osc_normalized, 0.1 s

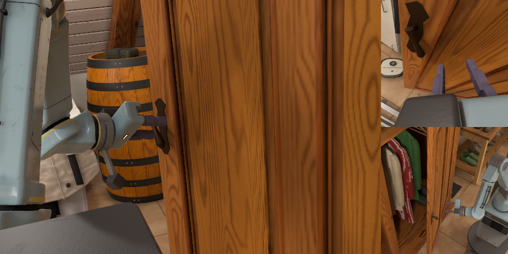R 497 -264 1061, 29 -92 -27, -67 -40 63, 39. Base. Camera -331 -98 1322, 92 -28 -29, -31 -95 -9

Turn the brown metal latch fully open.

[0.082, 0.019, -0.081, -0.068, -0.093, 0.005, -0.08, 0.000, 0.000, 0.000]
